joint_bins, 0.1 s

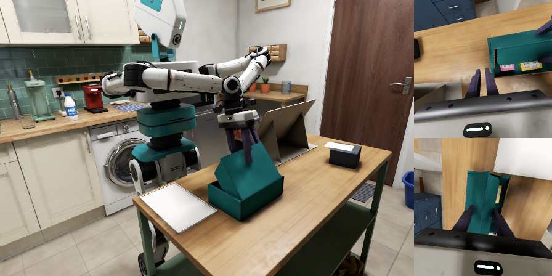R joints 100 4 -104 69 -87 75 151, 562 20 157, 21 2 -98, -97 -8 -21, 55. L joints 111 33 -124 116 -114 66 94, 506 169 127, 45 10 -89, 9 -99 -7, 14. Torso joints 400. Base. Camera 1118 -525 504, -77 55 -32, 59 80 -4

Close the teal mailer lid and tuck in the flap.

130 133 122 147 113 119 149 107 127 130 135 100 155 133 92 28 128 128 128 128
